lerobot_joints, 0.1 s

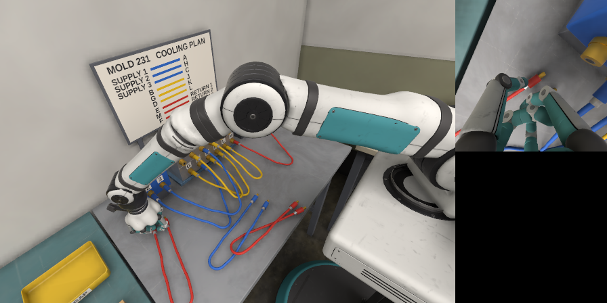R joints -36 67 63 -10 45 152, 642 385 37, 14 -6 -99, -33 -94 1, 28, tips 0 -22 147, -15 4 119, 13 18 147, -13 18 147, 21 7 91. Torso joints 774. Base. Camera 140 459 678, 57 -53 -63, -73 -68 -9
{"j1.pos": -36.0, "j2.pos": 67.5, "j3.pos": 62.9, "j4.pos": -10.0, "j5.pos": 45.4, "j6.pos": 152.2, "grip.pos": 18, "thumb_x.pos": 0.0, "thumb_y.pos": -22.1, "thumb_z.pos": 147.0, "index_x.pos": -14.5, "index_y.pos": 4.0, "index_z.pos": 119.0, "middle_x.pos": 12.8, "middle_y.pos": 18.2, "middle_z.pos": 146.7, "ring_x.pos": -12.9, "ring_y.pos": 18.1, "ring_z.pos": 146.6, "little_x.pos": 20.6, "little_y.pos": 7.3, "little_z.pos": 91.0, "t1.pos": 773.8, "forward.pos": 0.0, "left.pos": 0.0, "turn_left.pos": 0.0}

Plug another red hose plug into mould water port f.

{"j1.pos": -35.9, "j2.pos": 70.0, "j3.pos": 60.8, "j4.pos": -10.1, "j5.pos": 44.7, "j6.pos": 152.2, "grip.pos": 18, "thumb_x.pos": 0.0, "thumb_y.pos": -21.5, "thumb_z.pos": 146.4, "index_x.pos": -16.2, "index_y.pos": 5.4, "index_z.pos": 116.3, "middle_x.pos": 12.8, "middle_y.pos": 18.4, "middle_z.pos": 146.9, "ring_x.pos": -12.8, "ring_y.pos": 18.1, "ring_z.pos": 146.5, "little_x.pos": 20.2, "little_y.pos": 6.1, "little_z.pos": 93.7, "t1.pos": 773.9, "forward.pos": -0.1, "left.pos": -0.1, "turn_left.pos": 0.0}
